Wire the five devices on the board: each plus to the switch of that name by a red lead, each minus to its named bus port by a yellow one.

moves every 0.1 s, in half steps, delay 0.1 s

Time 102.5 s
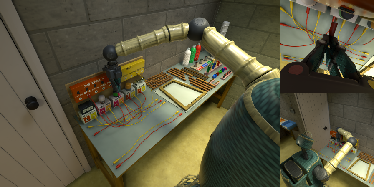C539 R464635431506600493574500567005e577551448

hold
R492500503
R488498511
R485500513
R487500514
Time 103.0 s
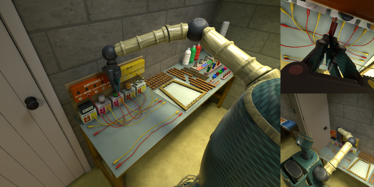C539 R463635432506600493574500567005e576551448

R489500512
R489498515
R485500520503500501500e492512498
R483500524e491510497
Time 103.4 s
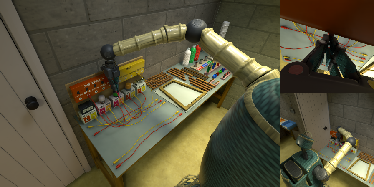C539 R460635434507600493574500567005e574552447

R486500519
hold
hold
R493500507
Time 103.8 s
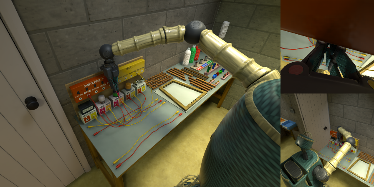C539 R460635435508599492574499567006e572554446

R500498500
R502498499
R499498498
hold
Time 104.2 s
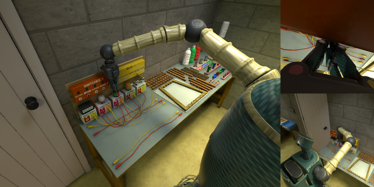C539 R460636435506600494574500567006e573553446

R500498500
R500498500500500500514
R499498498
hold
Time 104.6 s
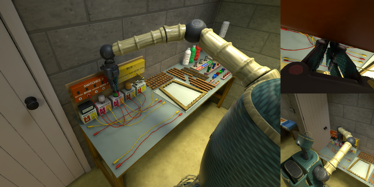C539 R460635435507600494574499567014e573553446

R502500499
R503496501
R507482493
R516466481500502500500e519480504
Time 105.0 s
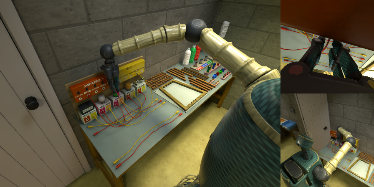C539 R460635435506600494574499567020e573552446

R535466459500510500500e533470509
R555480445500522500500e547460512
R579508456500538500500e565462521
R602534479500550500500e584470530
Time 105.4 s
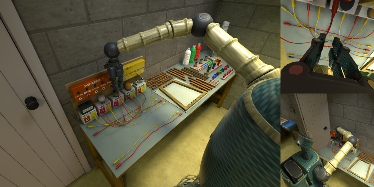C539 R469630426505600494581499558020e580546448

R613544505497554499500e597478535
R616540527497554499500e601482535
R615536537499552498500e604484531
R615536540500552500500e606486527
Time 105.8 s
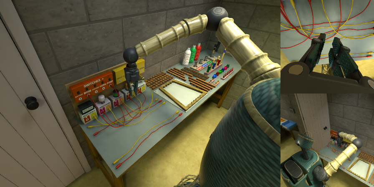C539 R493638428502600492598500522020e600540455

R615536540500550500500e605490522
R614534543499550498500e606490517
R613536541499550498500e603494512
R613536541499550498500e602494507
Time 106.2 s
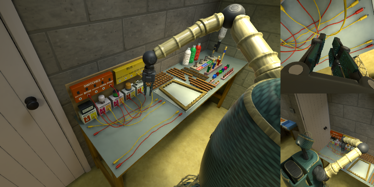C539 R518646438498600492599500484020e623537460

R613536541499550498500e603498505
R606540541502550499500e594502503
R580560535502552499500e559512505
R547578526501550497500e518520509
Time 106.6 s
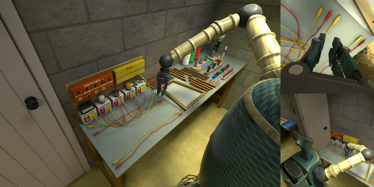C539 R541655447495600493586501448020e645537461

R513586508499540498500
R487578492502528499500
R483560485502518499500e447516507
R486540487500512500500
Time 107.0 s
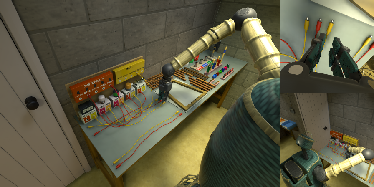C539 R543673448494600494569500427020e642541463

R494520495
R499504498500502500500
R498498497
hold
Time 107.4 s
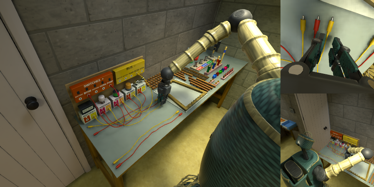C539 R542676447494600494565500424020e638544464

R497502499
R495510503
R493520505
R495526503
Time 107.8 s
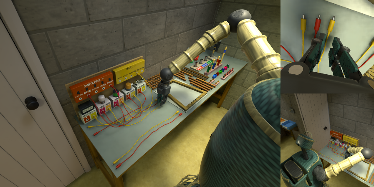C539 R541678447494600494565500424020e637544464

R498528501e490518507
R500524500e495516506
R500516500e495510503
R502508499e496502501
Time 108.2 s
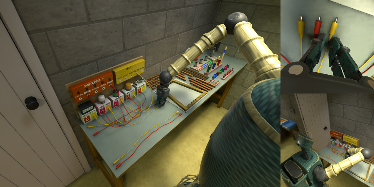C539 R540683448494600494565500424020e634547465

Re500498500
hold
R499500498500500500480
hold
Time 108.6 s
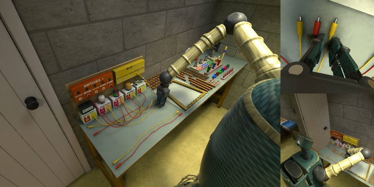C539 R541684447494600494565500424020e634547465

hold
R500500500
hold
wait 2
R496480498
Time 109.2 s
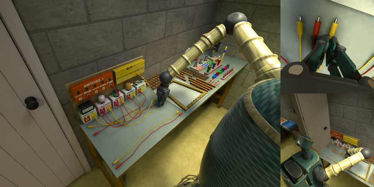C539 R541684447494600494565500424005e633547465

R494454495500498500500e514478493
R492426491500486500500e526470489
R493408490500472500500e535466488
R489398491500454500500e535468488
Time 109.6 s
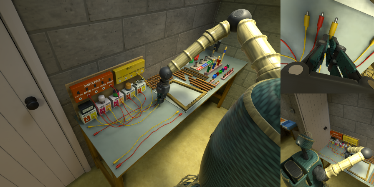C539 R539673446494600494571500429005e636543464

R479398490500440500500e524476489
R453410488499432498500e491488494
R428426487499428498500e454496497
R404442484502428499500e424504499
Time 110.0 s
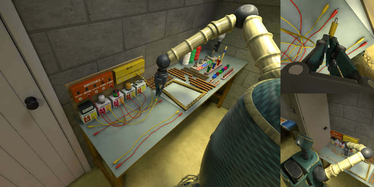C539 R533652444497600492594500467005e641538461

R393450482500428500500e407508496
R387454481500428500500e399510492
R384456483501430502500e398516490
R381462492501432502500e396522487
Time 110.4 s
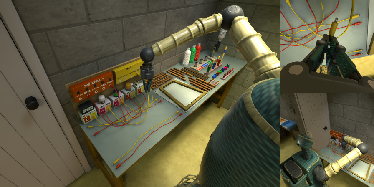C539 R510641440502600492598499521005e622539460

R380470502500436500500e395526482
R391484512501448502500e405530483
R410494518501462502500e424528484
R439500520501474502500e446524489
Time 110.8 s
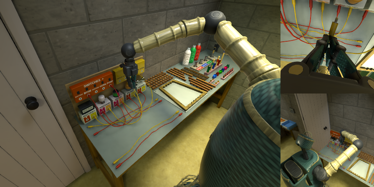C539 R486635441506600494580499560005e600545457

R461502517501484502500
R481502511
hold
hold
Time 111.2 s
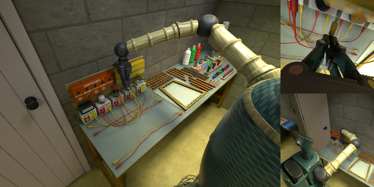C539 R478635444506600494574500567005e591548455

R500500500
hold
R495500506
R489498512
R486498515
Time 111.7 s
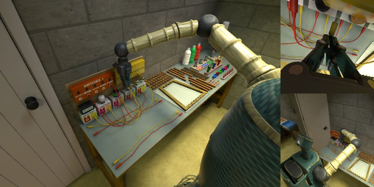C539 R478635444506600494574500567005e591548454

R487500514
R489500512
R489498515
R484500519e493510500
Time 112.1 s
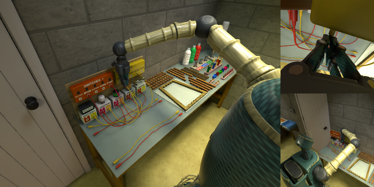C539 R475635447506600494574500567005e588549454

R480500524
R484500519
hold
hold
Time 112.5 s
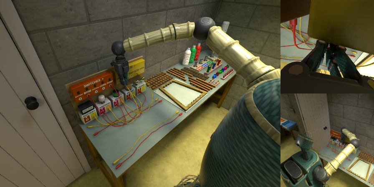C539 R474635448508599492574499567006e586552453

R486500515
R487500514
R493500505
R501498497
R501498497
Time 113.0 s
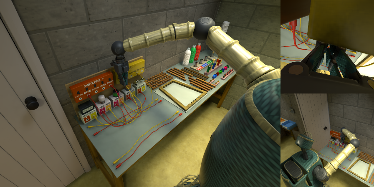C539 R474635448507600493574499567006e587551453

R501498497
R501498497
hold
R501498497500500500514
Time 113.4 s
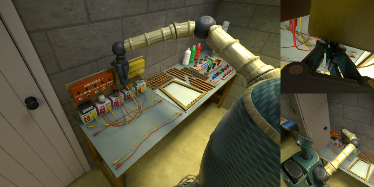C539 R474635448506600494574500567006e588550454

hold
R502498499
hold
R502496499
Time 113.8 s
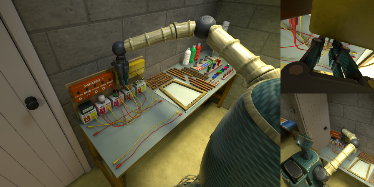C539 R474635448506600494574499567020e588550454

R506482491
R517466479500502500500e521482502
R535466459500516500500e539470504
R556482447500532500500e552460505
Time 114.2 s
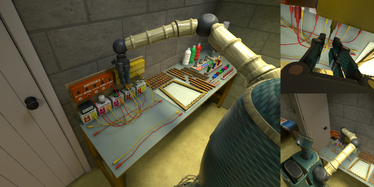C539 R477631445505600494575500566020e590547454

R579508456500550500500e568462511
R598532476500564500500e585470517
R610542504497570499500e598478520
R616540527497570499500e606482520
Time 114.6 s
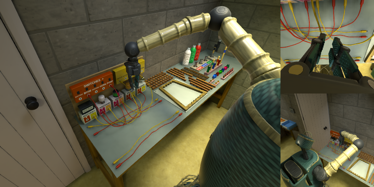C539 R495634437502600494595500531020e604539456

R618536538497570499500e611484516
R618534540499570498500e610486512
R616534542499570498500e608490508
R614538543500568500500e604492503
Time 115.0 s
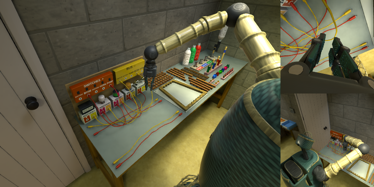C539 R520642446498600492598500479020e627536459

R605548539500570500500e590498501
R584558537499570498500e563504500
R534578521499562498500e501510504
R487594502501548497500e444518510
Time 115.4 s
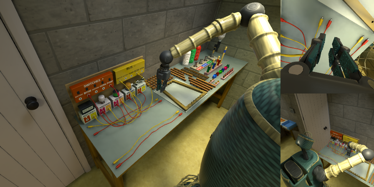C539 R540653454493600493575500434020e647535460

R469594487501528497500e426526512
R473582482e437530511
R486560487e458526509
R495542493e476518507
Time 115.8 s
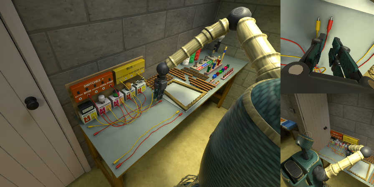C539 R535672452494600494562499421020e635541463

R499522498e491510504
R496506498
hold
hold
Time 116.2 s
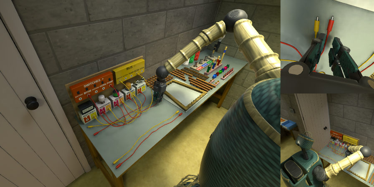C539 R534676452493600494562500422020e631544463

R497512499501502502500
R497522499
R497528499500502500500
R501528502e489516505
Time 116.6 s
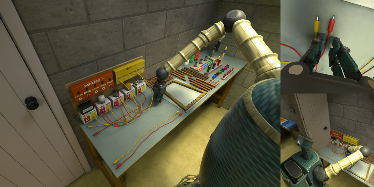C539 R534680452493600495561500421020e630544464

R503522501e493516505
R502516499e495510503
R499508498e497508502
hold
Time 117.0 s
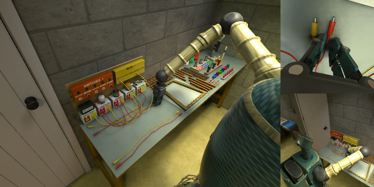C539 R534684452493600495561500421020e628547464

R500502500500500500480
R497502499
hold
hold
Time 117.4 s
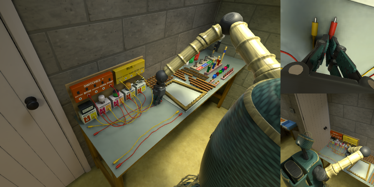C539 R534684452493600495561500421005e627547465

R501500502
hold
hold
hold
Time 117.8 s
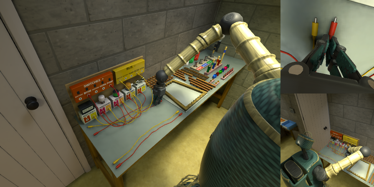C539 R534684452493600495561500421005e628547465

R500478493
R503458483500496500500
R519452453500486500500e524466489
R532460422500476500500e526468489
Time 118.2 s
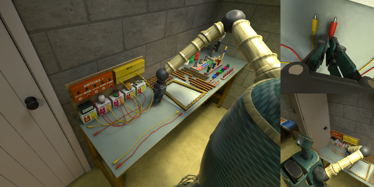C539 R535679449493600495563500422005e629544463

R528468393500468500500e504466485
R513474374499462498500e476468483
R491476368499460498500e445474480
R468474372499460498500e426480481
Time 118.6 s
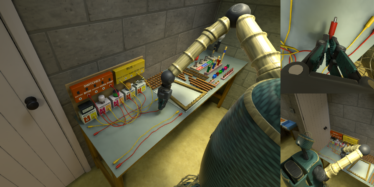C539 R540672426494600494580501440005e630537460

R442468384499460498500e412486478
R420460397497458499500e407490474
R404454413498460501500e411496474
R396450423498462501500e412500471
